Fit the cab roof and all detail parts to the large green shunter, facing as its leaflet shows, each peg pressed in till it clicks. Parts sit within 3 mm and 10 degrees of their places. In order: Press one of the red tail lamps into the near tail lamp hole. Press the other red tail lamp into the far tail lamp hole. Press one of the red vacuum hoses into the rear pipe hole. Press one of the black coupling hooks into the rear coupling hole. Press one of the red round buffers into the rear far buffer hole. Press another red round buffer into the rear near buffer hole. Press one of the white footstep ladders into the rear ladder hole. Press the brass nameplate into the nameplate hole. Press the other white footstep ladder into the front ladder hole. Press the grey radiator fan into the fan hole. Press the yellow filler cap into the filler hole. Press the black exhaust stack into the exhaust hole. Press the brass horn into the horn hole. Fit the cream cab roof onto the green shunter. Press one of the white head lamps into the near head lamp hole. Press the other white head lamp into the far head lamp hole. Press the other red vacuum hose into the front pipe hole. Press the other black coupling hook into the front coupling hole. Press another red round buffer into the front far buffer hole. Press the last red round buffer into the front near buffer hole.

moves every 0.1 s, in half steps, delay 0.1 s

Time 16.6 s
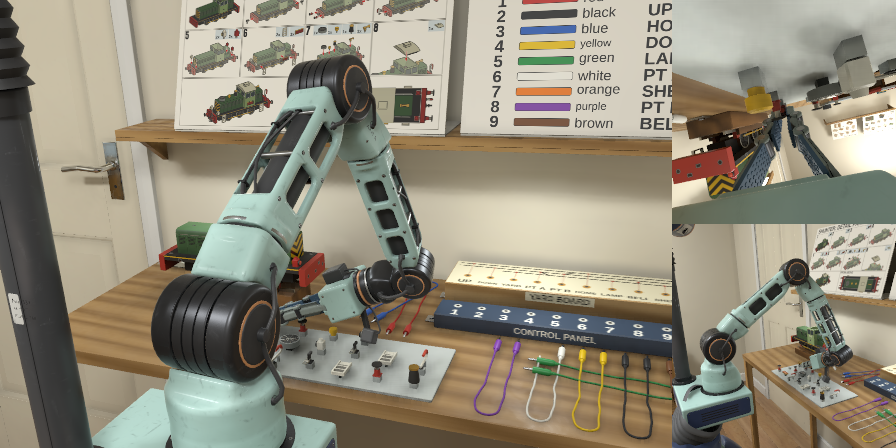C517 R466631535415540535462500407011e495526483

R500490500
R500480500
R499476501
R500484500
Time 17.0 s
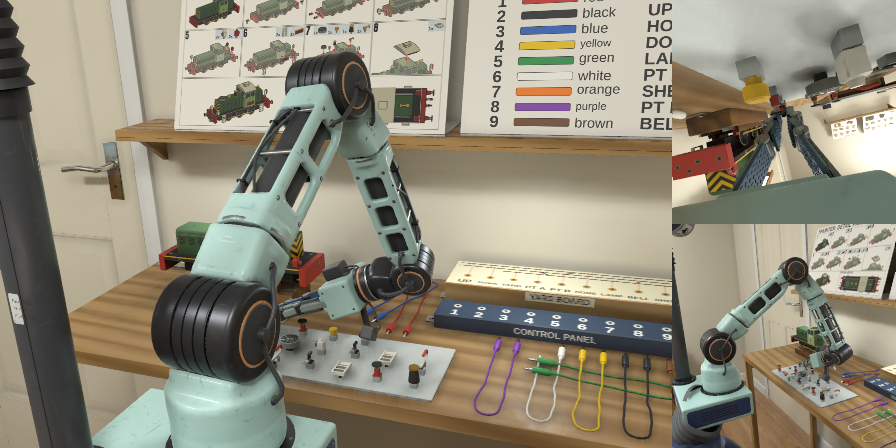C517 R466629535415540535462500407011e495524482

hold
R500500500
hold
R501496501
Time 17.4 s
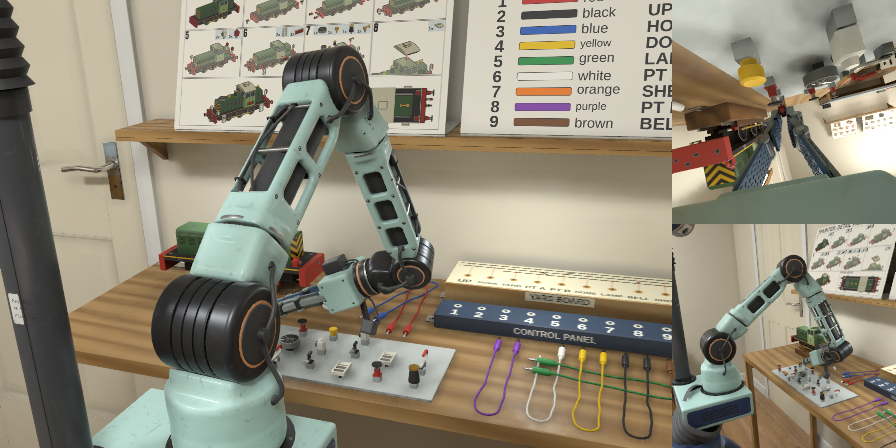C517 R466627534415540535462500407011e494523481

R509474510499500501500
R523452522500500503500
R538436539501500504500e498488491
R550432552500500506500e503498497
